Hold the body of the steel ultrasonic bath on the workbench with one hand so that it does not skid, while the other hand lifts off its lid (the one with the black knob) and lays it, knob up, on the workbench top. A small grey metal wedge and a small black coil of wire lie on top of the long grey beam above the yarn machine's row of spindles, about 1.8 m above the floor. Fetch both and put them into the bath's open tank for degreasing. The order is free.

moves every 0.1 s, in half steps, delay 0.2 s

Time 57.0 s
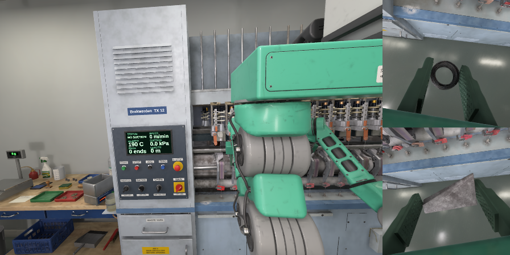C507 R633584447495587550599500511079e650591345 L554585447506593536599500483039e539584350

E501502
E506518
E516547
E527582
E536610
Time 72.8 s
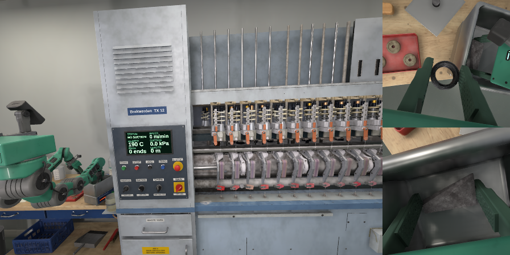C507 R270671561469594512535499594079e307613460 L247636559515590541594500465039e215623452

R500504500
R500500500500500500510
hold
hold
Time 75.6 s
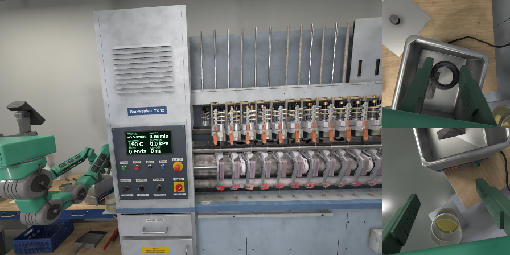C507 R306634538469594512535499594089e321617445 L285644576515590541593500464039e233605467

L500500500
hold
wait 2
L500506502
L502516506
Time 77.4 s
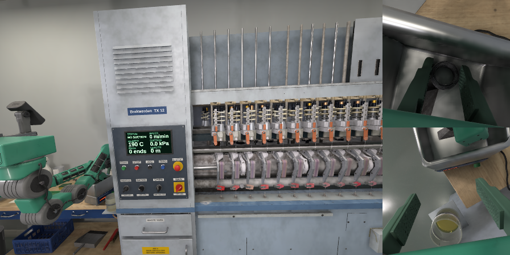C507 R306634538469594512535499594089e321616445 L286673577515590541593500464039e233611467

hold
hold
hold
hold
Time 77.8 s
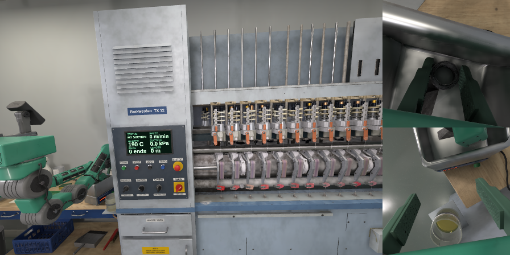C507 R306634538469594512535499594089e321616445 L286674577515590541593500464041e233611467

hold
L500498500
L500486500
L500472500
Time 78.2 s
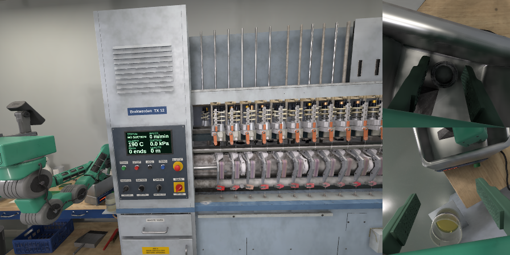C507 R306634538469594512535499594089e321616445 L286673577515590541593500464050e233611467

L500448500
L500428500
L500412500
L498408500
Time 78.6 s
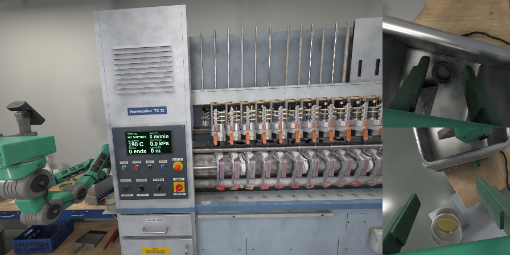C507 R306634538469594512535500594089e321616445 L286661577515590541593500464050e233610467

L490412496
L478418490
L460430479
L444440469
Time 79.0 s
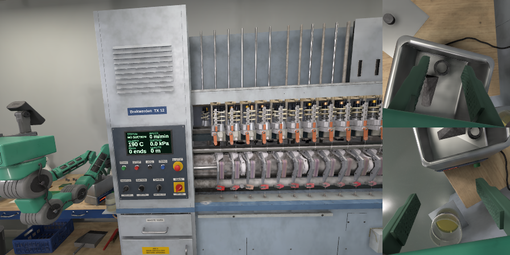C507 R306634538469594512535499594089e321616445 L284645576516590541593500464050e232607467

L434446465
L436452467
L450464475
L468478484
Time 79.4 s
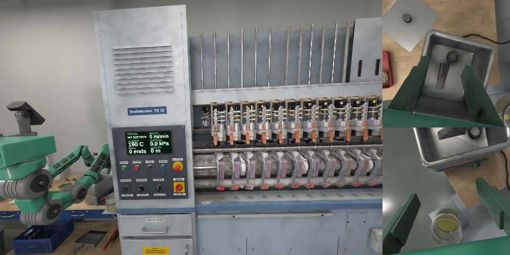C507 R305634538469594512535500594089e321616445 L272634570516590541593500464050e227611463

L484492492
hold
hold
hold
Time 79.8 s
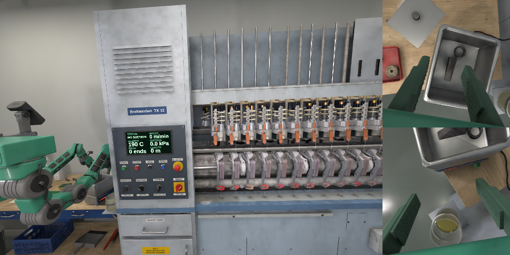C507 R306634538469594512535500594089e321616445 L267631567515590541593500464050e225612461

hold
hold
L500500498
hold
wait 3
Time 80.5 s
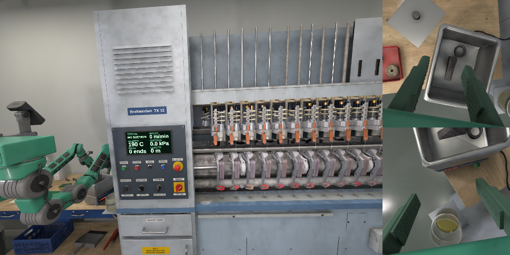C507 R306634538469594512535499594089e321616445 L267631567515590541593500464050e225612461

hold
hold
hold
hold
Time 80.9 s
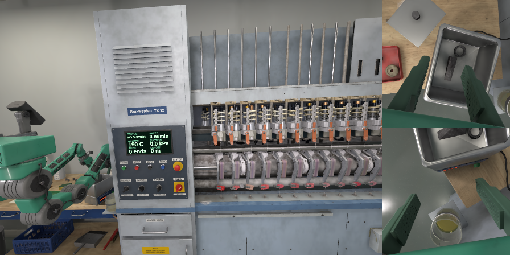C507 R306634538469594512535499594089e321616445 L267631567515590541593500464050e225612461

hold
hold
hold
hold
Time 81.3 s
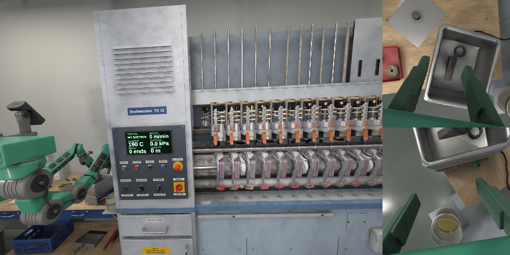C507 R306634538469594512535499594089e321616445 L267631567515590541593500464050e225612461

done
